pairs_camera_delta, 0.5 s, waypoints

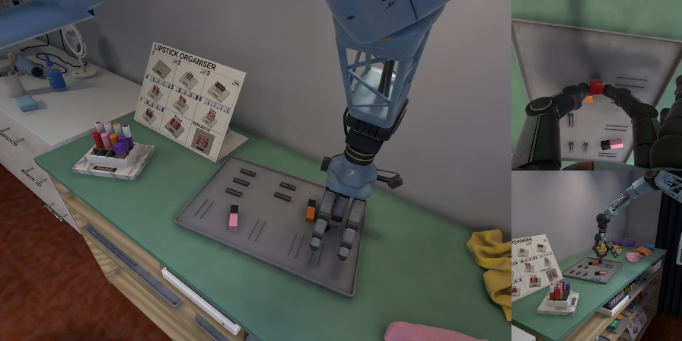R 195 105 675, -9 75 65, -34 59 -73, 18, tips 0 -23 176, 30 120 161, 0 19 178, -30 120 161. Camera 581, 8 -76 -65

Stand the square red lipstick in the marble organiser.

position x=-18 y=-5 z=+5 rotation rx=+0.0 ry=-0.2 rz=+0.2 grip=-3 thumb thumb_x=+0 thumb_y=+1 thumb_z=+0 index index_x=+0 index_y=+0 index_z=+0 middle middle_x=+0 middle_y=-2 middle_z=-1
